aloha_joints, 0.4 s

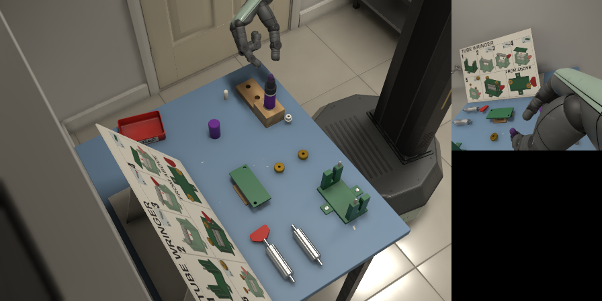R joints 14 -3 107 54 -75 1, 540 112 179, -5 79 -61, 100 6 0, 15, tips 20 32 148, 20 79 150, 8 53 90, -13 49 80. Torso joints 832. Base. Camera 900 868 1036, -17 -53 -83, -93 37 -4
[0.249, -0.045, 1.861, 0.946, -1.316, 0.017, 0.13, 0.020, 0.032, 0.148, 0.020, 0.079, 0.150, 0.008, 0.053, 0.090, -0.013, 0.049, 0.080, 0.832, 0.000, 0.000, 0.000]

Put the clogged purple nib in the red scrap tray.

[0.226, -0.049, 1.846, 0.943, -1.288, 0.014, 0.11, 0.020, 0.034, 0.148, 0.020, 0.078, 0.150, 0.008, 0.052, 0.090, -0.013, 0.048, 0.080, 0.832, 0.000, 0.000, 0.000]
